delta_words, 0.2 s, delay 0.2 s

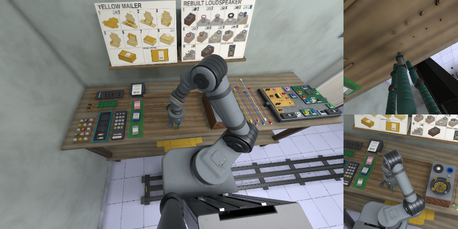R 28 740 365, 1 100 -1, 96 -1 28, 33. Base. Camera 1614, 0 85 53, 100 0 0

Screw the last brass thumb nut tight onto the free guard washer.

R left 1 down 25 near 2 B500500500
